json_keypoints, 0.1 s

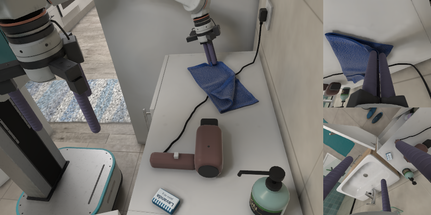R 565 -347 286, 0 0 -100, 0 100 0, 116. L 821 245 31, 25 -21 -95, 60 80 -1, 9. Camera 818 -636 563, -21 73 -65, 98 16 -13
{"right": {"points": [565.0, -346.7, 405.9, 564.8, -414.7, 285.9, 565.0, -278.7, 285.9]}, "left": {"points": [790.5, 269.3, 144.2, 829.5, 256.3, 30.4, 812.0, 232.9, 30.9]}}

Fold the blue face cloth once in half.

{"right": {"points": [565.1, -346.8, 405.7, 565.0, -414.8, 285.8, 565.2, -278.8, 285.7]}, "left": {"points": [786.1, 268.4, 142.2, 831.1, 263.9, 28.2, 801.0, 223.6, 29.1]}}
